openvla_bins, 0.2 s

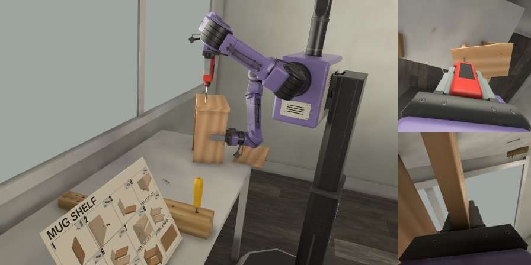R 62 18 1598, -100 -7 -6, 3 34 -94, 22. L 42 -278 1488, -9 93 35, 25 -32 92, 46. Base. Camera 1458, 7 -94 -34

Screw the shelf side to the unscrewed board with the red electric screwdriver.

128 128 128 128 128 128 0 128 128 128 128 128 128 98 128 128 128
